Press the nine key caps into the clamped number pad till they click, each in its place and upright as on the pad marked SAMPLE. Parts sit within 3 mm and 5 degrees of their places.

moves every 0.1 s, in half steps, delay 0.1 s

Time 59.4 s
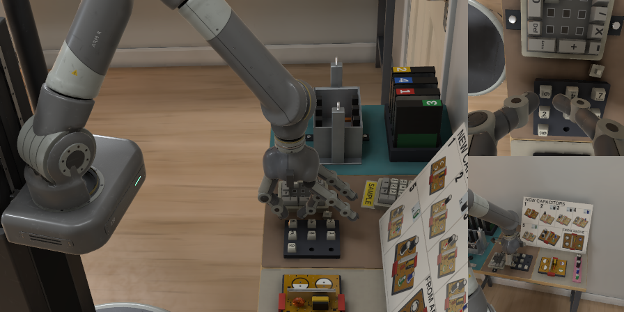C539 R508780551500600500600500491016t500479676i530625657m500519678r470624657e439645579

hold
R498512501
R499524503
R501524502
R500518500
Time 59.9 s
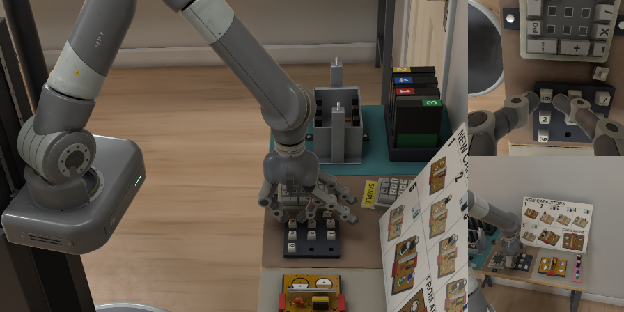C539 R508784551500600500600500491016t500479676i530625657m500519678r470625657e441646580

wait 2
R500502500
hold
Rt500504500m500497501
Rt500505500m500496501
hold
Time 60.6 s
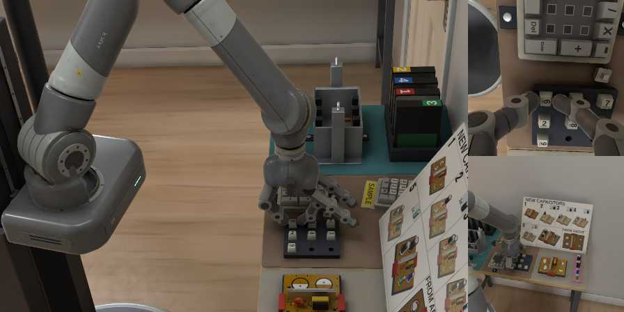C539 R508785551500600500600500491015t500480676i530625657m500518678r470625657e443647580

R497502499501500502500t500505500m500495500
Rt500502499i500498502m500496498r500498502
Ri500495505r500494505
Ri500494505m500496498r500494505
R500498500i500493505r500495504
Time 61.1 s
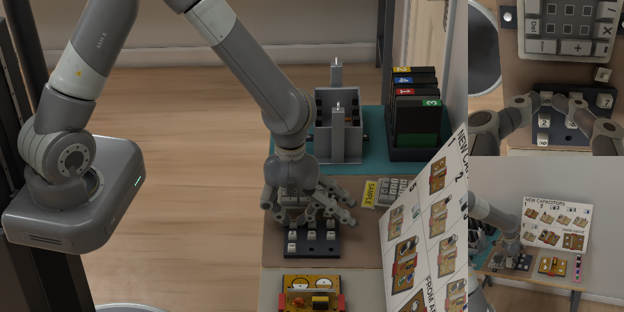C539 R508785551500600500600500491010t500483676i530624657m500516678r470624657e443647580

R500492500i500496503r500494504
R500482500i500495503r500494504
R501474504
R507468519
R515468539
